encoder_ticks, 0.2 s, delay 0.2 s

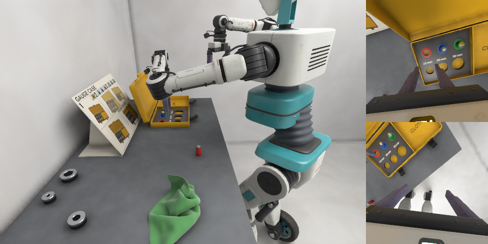R joints 106 24 -88 96 -74 97 -107, 435 -70 244, 0 0 -100, 0 -100 0, 128. L joints 69 39 -62 85 76 -104 82, 513 238 102, -5 -4 -100, 67 -75 -1, 53. Torso joints 336. Base. Camera -311 823 497, 69 -58 -43, -65 -76 -3
3255,2321,1046,3139,1202,3149,831,128,2835,2491,1346,3013,2911,868,2987,53,336,0,0,2048

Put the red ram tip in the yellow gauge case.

3255,2321,1046,3139,1202,3149,831,128,2786,2699,1331,3265,3069,885,2968,53,337,0,0,2048
